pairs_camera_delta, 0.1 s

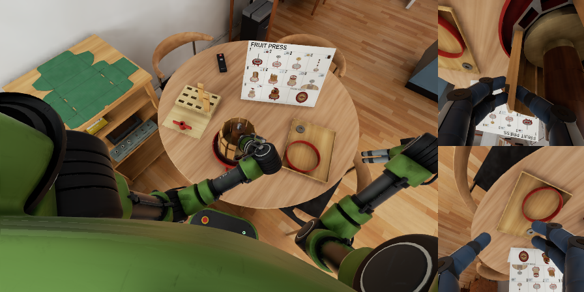R 553 36 667, -3 11 99, -100 8 -4, 55, tips 0 -36 145, 12 36 147, -12 35 147. L 148 -28 797, 30 -20 93, -92 -30 24, 5, tips 0 11 144, 12 -13 146, -12 -9 145. Base. Camera 1619, 0 -43 -90

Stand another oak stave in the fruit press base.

R: grip=+1 thumb thumb_x=+0 thumb_y=-1 thumb_z=+0 index index_x=+0 index_y=+0 index_z=+0 middle middle_x=+0 middle_y=+0 middle_z=+0 | L: position x=+0 y=+2 z=+6 grip=-5 thumb thumb_x=+0 thumb_y=-18 thumb_z=-9 index index_x=+0 index_y=+24 index_z=-12 middle middle_x=+0 middle_y=+14 middle_z=-6 | base forward=+0 left=+0 turn_left=+0.0
